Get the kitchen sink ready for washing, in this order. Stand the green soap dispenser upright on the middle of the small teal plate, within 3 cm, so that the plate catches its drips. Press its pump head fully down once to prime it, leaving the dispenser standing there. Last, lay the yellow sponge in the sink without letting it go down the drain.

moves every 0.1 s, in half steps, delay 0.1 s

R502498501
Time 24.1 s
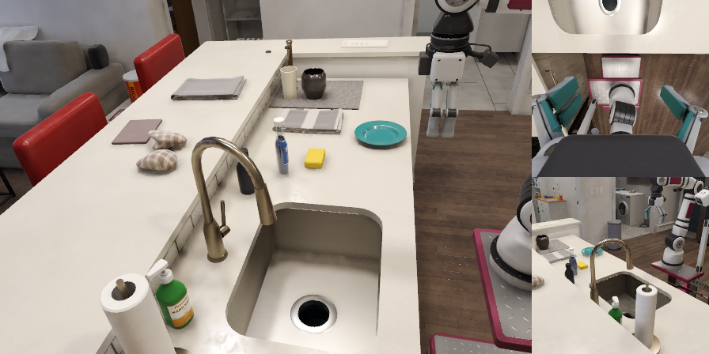C535 R577603435500600500524500597120e659556409

R489504491500500503500
R468514476502500507500
R448524463503502510500
R435532453503502512496
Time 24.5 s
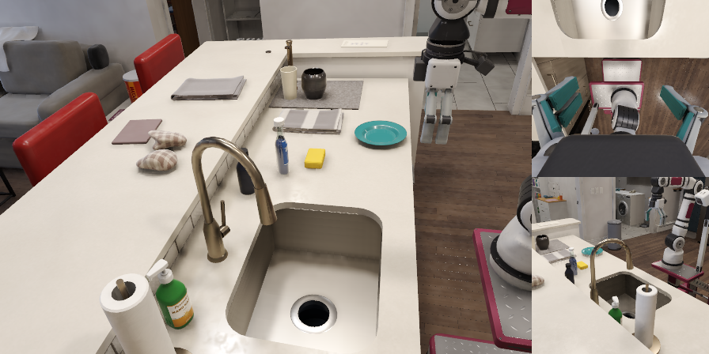C535 R572605432497600501524500597120e659556409

R426536446503500515500
R423536443504500518500
R420538444504502518500
R421538442502502517500
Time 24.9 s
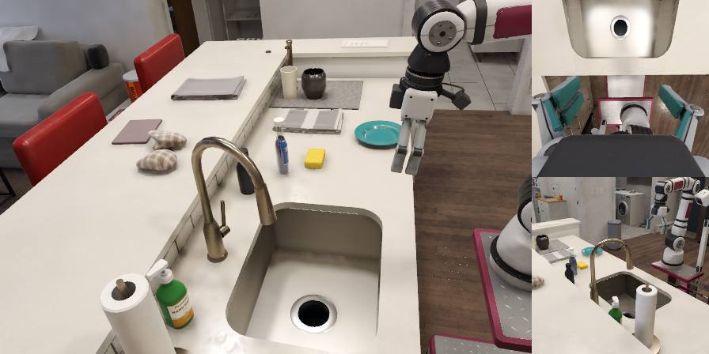C535 R555613420487599504526500597116e653554412

R421538442502500517500
R423536443504500518496
R420538444504502518500
R418538442504502518500
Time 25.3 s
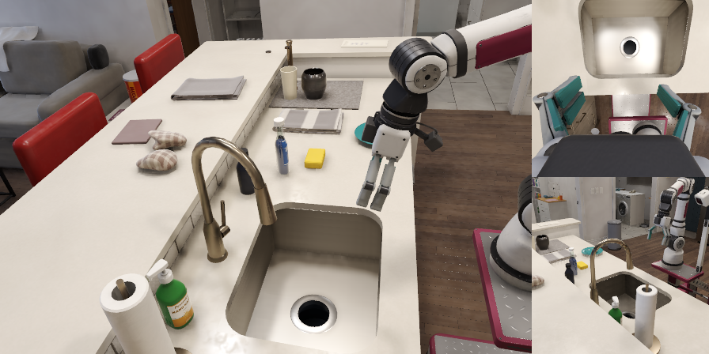C535 R538622408476597507527500596112e641553416

R418536442504500518500
R421536445504500518497
R417536447504500518500
R418536450504500518500
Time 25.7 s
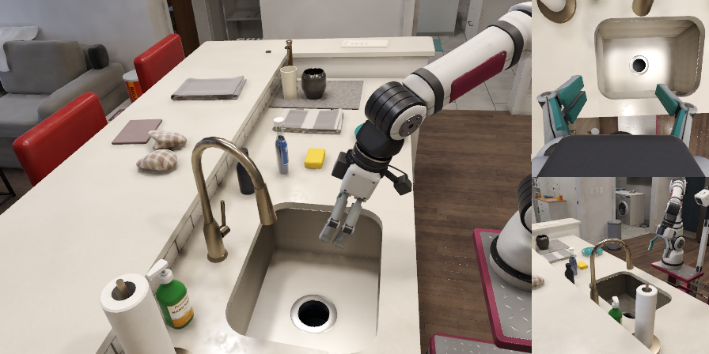C535 R522630397466594510528500596109e623554422

R412538453504502518500
R410536459504502518497
R408536469504500518500
R405536475505500519500
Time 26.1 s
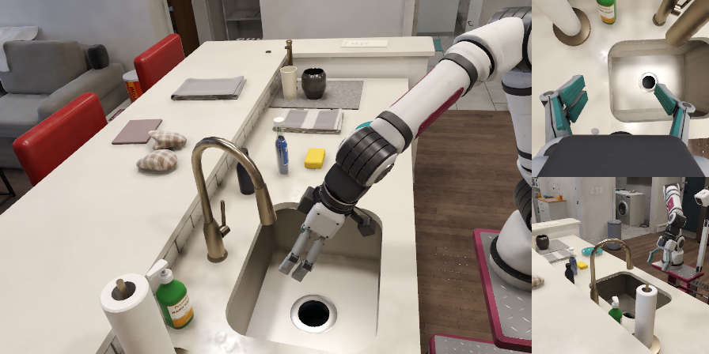C535 R501640386455588514530500596106e603560423

R403534486505502519500
R402530496505502519500
R400530506504500518497
R401532515505500516496
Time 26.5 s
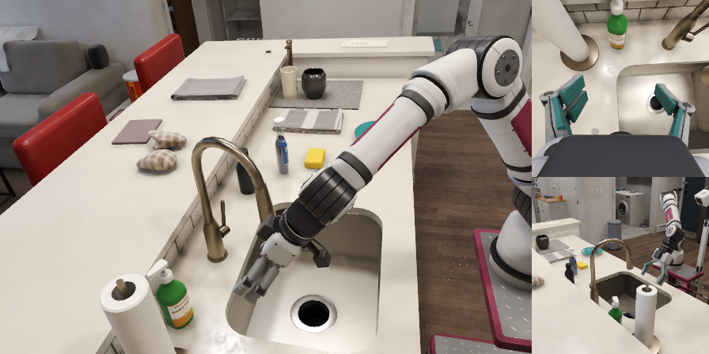C535 R479648383445581518531500595104e585569418

R404534520507500518500e437552490
R406538521505502519500
R412542523504502518500
R423544522505500516500
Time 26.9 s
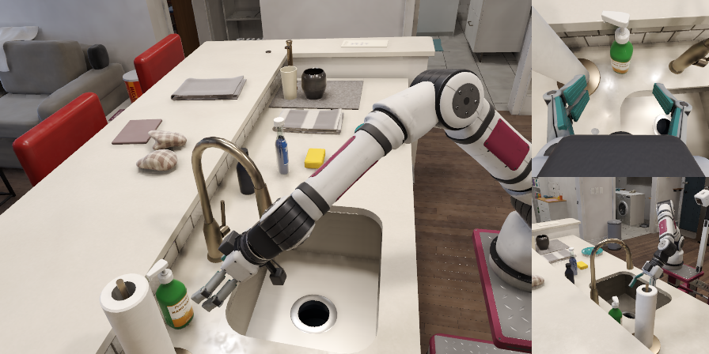C535 R458657387436574522532500595102e571581415

R437540520505500514497
R452532516504500511497
R472518514504500508500
hold
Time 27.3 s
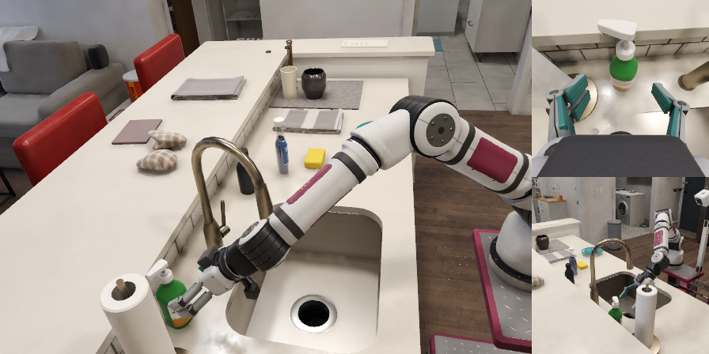C535 R446667391431568524533500595099e562591412

hold
hold
hold
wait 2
R503492502
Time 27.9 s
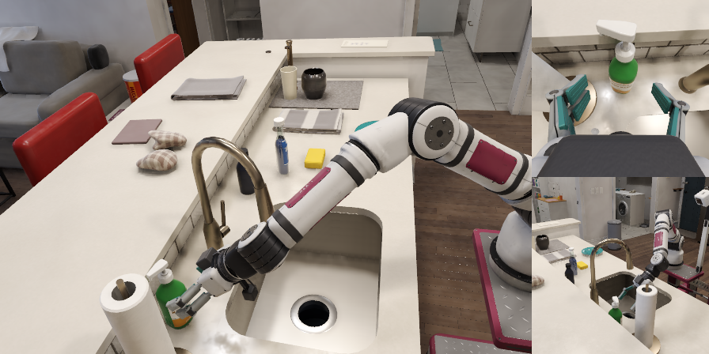C535 R445667391430567524533500595099e562592412

hold
R503492502
hold
hold
R488514509
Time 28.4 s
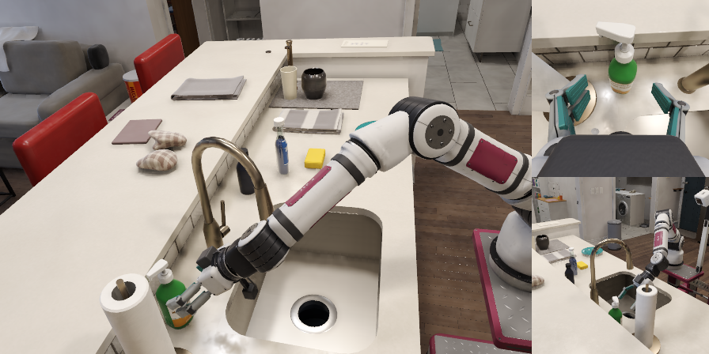C535 R445666391430567524532499595099e562592412

R474534518499500502497
R466546522
R463542519500500500492
R461540518
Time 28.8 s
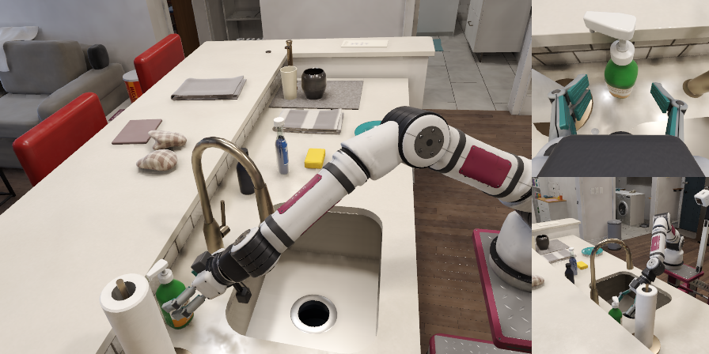C535 R441672394430567524533500594096e558598412

R462536516
R470526512499500502497
R478516509
R489506504
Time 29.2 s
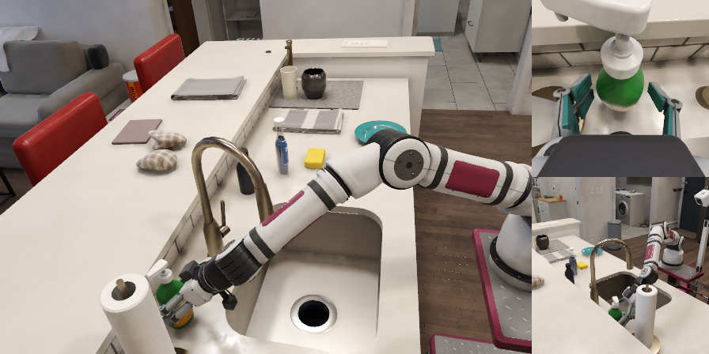C535 R432682397430567524533500594088e551609412

hold
hold
R503496502502500501460
R503496502502500501460
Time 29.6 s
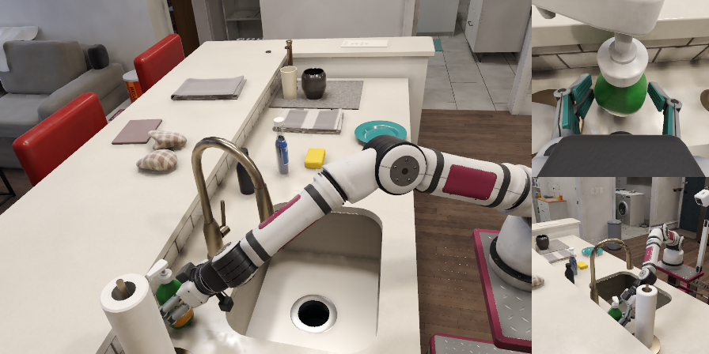C535 R430683398430567524533500594088e550611412

R502496501500500500468
R502494501
hold
hold
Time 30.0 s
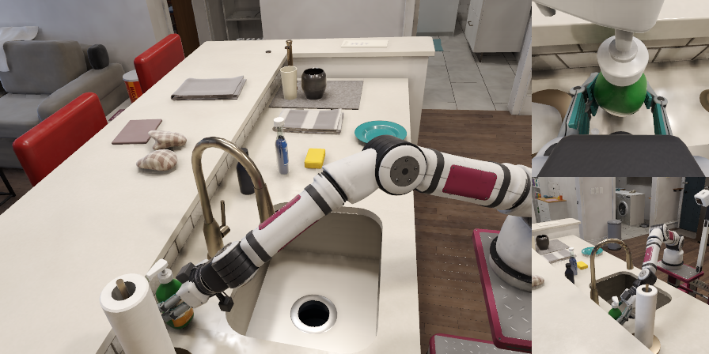C535 R430683398430567525533500594062e550611412

R514466498
R530438493e521452509
R559430485500502500500e541424506
R588446484500506500500e556412495
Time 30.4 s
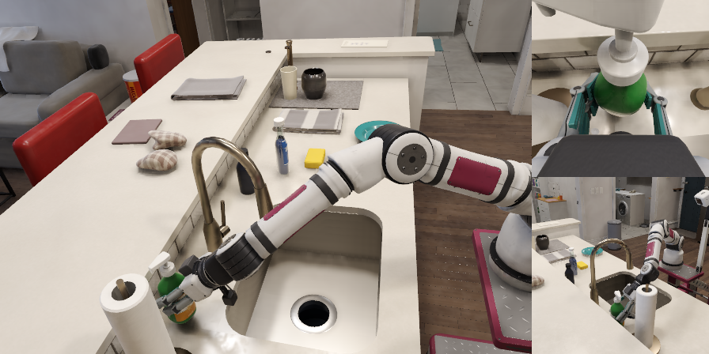C535 R434675397430567525533500594062e553605413

R608464477500506500500e563412487
R617484479498508499500
R617496479498510499500
R617494482501510498500
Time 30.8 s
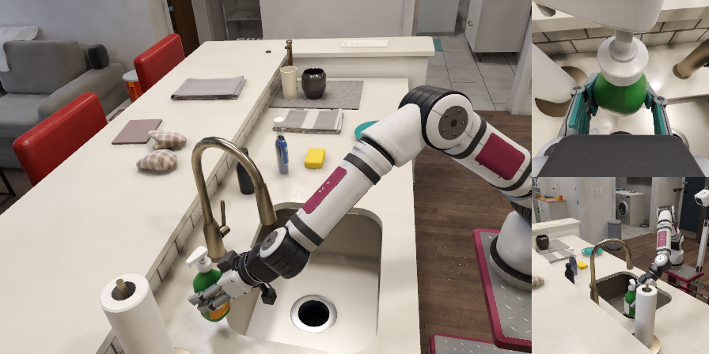C535 R457670392431567527537501593062e566587411

R620494481501510498500
R619494486500512500500
R618496500500514500500
R618494517501516498500
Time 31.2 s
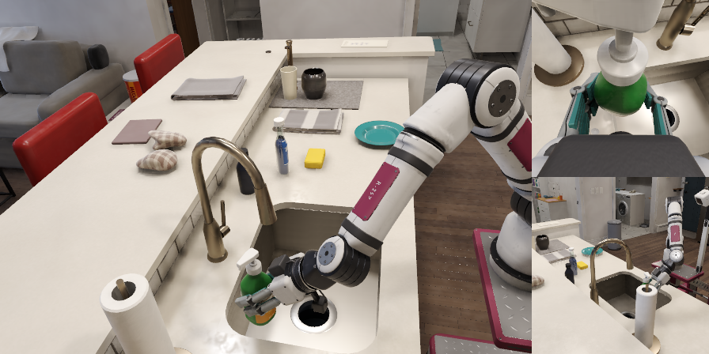C535 R483670388433566533544501590062e580575406

R612494541500518497500
R601494562500522497500
R583494586500524500500
R569492601500524500500
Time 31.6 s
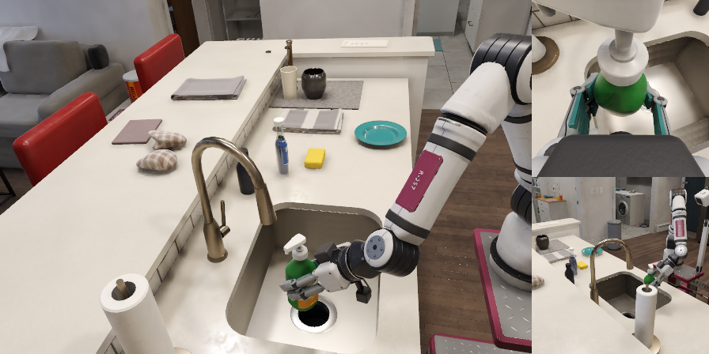C535 R505670398438567541556500583062e593566407

R552494610501524498500
R542492616501524498500
R535492615500524500500
R537492616500524500500
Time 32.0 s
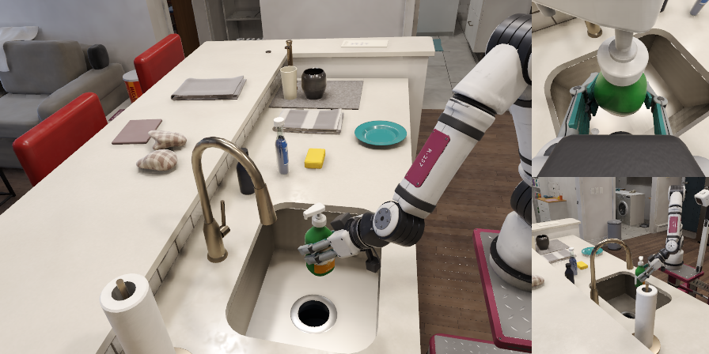C535 R515669419445567550568500574062e601561413

R536494614500522500500
R539492613500522500500
R539492610500522500500
R542492610500522500500
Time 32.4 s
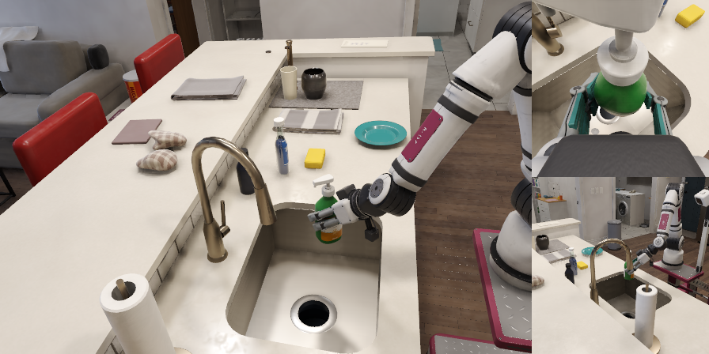C535 R523668447456567559580500559062e605559419

R542492613500524500500
R543492611501522498500
R546494611501522498500
R547492609502524501500
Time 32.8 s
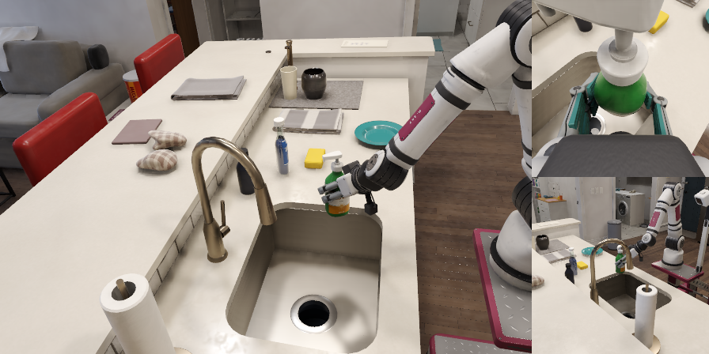C535 R531668469465567565588500547062e608558425

R546492608502522501500
R548492608500522500500
R551492607500522500500
R551492605502522501500
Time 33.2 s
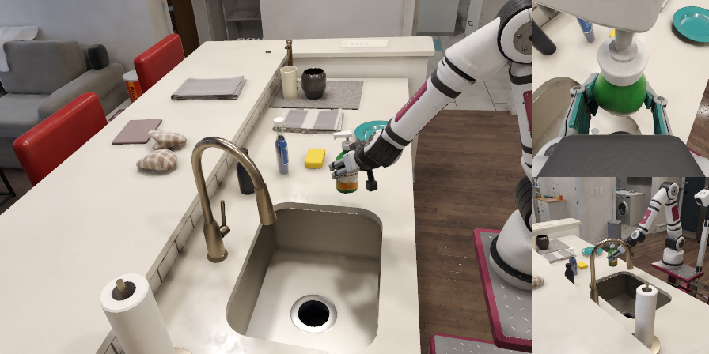C535 R541667493477567570595500531062e608558430

R551492607502522501500
R552492603500522500500
R552492606500522500500
R552494603500522500500
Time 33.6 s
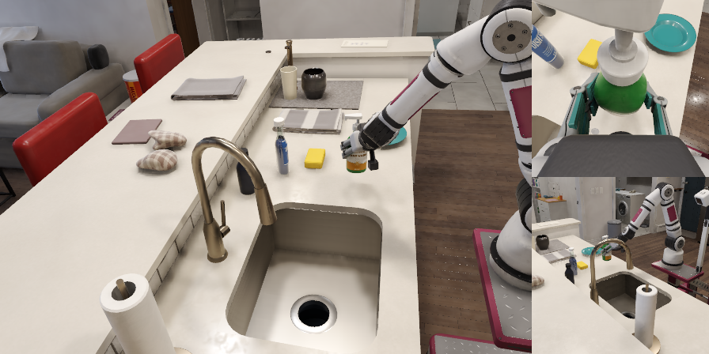C535 R554667520491567573599500512062e606560437

R554492604500522500500e485516546
R554492604502522501500e485518549
R555492605503522500500e484520551
R552492603501522498500
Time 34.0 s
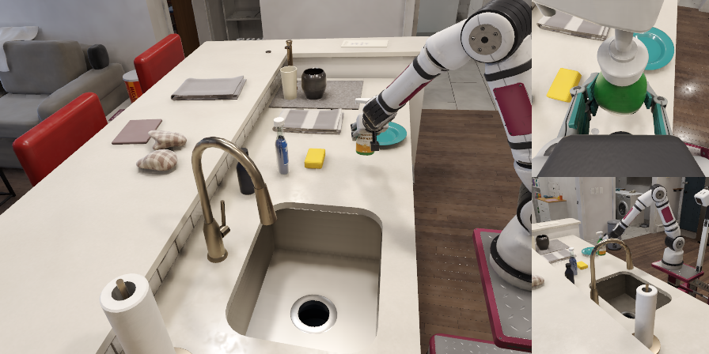C535 R565666543503567574600500496062e603563446

R554492604500522500500
R552492603502522501500
R552490603502522501500
R549494601502520501500
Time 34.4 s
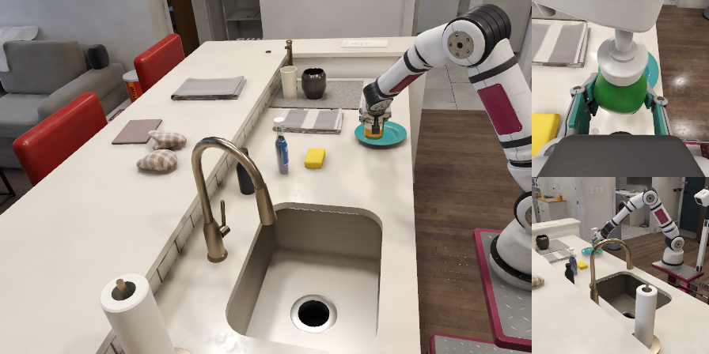C535 R576666566516567572598500478062e600569459

R547508594502518501500
R541524582501516498500
R527536551501512498500
R511540521e484532531
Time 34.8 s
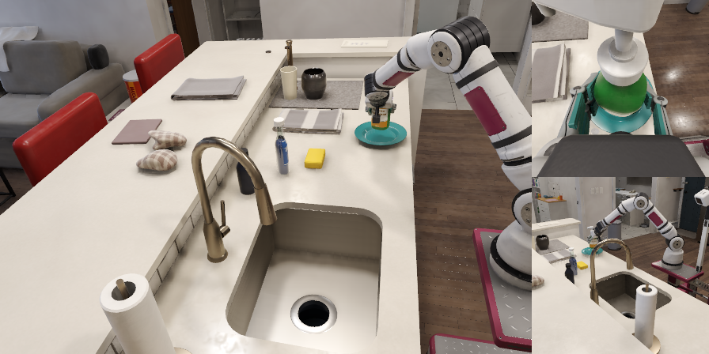C535 R586670586526567569594499465062e598578474

R502524504
hold
hold
hold
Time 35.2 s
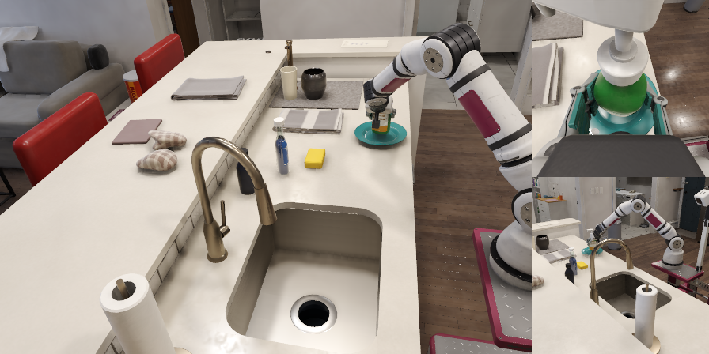C535 R587675588527567569593500464062e596582478

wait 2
R499496494
hold
R499494494
hold
